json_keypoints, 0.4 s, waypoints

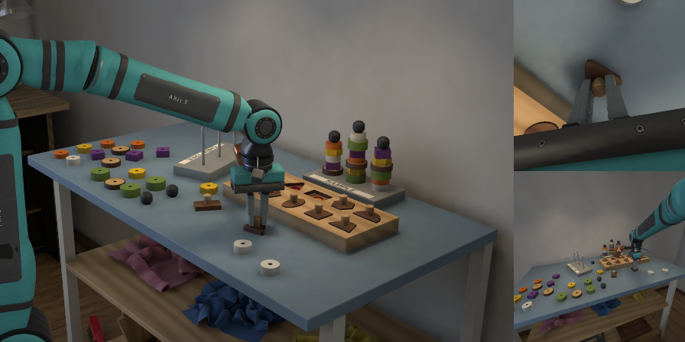R 588 29 847, 0 0 -100, -100 9 0, 17. Camera 119 -1398 1512, 29 89 -34, 95 -31 1
{"arm": {"points": [587.7, 28.9, 967.4, 606.1, 27.0, 847.4, 569.6, 30.1, 847.4]}}

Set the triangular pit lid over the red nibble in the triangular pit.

{"arm": {"points": [598.5, 39.9, 1004.0, 613.7, 37.7, 884.0, 583.4, 41.4, 883.9]}}
